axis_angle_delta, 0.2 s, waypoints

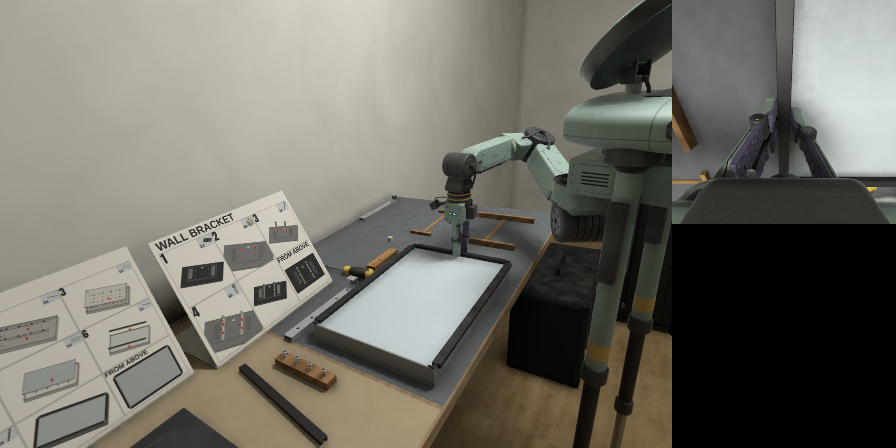R 489 128 58, 0 0 -100, -25 97 0, 16. Base. Camera -152 1026 548, 76 -55 -34, -61 -78 -9

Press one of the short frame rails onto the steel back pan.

rotation: -0.33 0.04 0.94 0.3; gripper: 3.1
base: -0.1 0.0 0.0
